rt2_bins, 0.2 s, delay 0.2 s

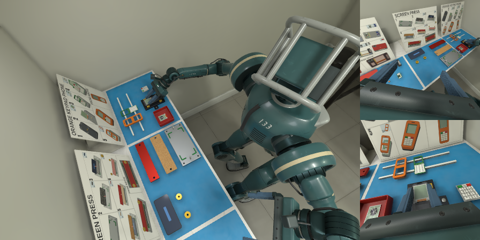R 537 -412 36, 81 20 -55, 25 -97 0, 35. L 280 322 332, 71 -34 -62, -49 -87 -8, 110. Base. Camera 430 344 988, -4 -51 -86, -97 22 -9

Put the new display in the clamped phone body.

0 128 128 128 128 127 128 151 128 128 128 128 128 128 0 128 128 128
